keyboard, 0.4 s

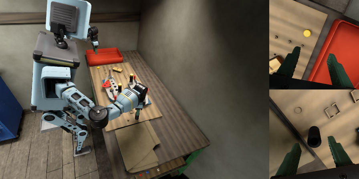R 89 794 655, 0 100 0, 0 0 100, 52. L -342 700 1319, 0 100 0, -47 0 88, 52. Base. Camera 903, 6 67 74, 100 -9 0

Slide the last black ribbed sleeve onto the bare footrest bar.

R> d3 f6
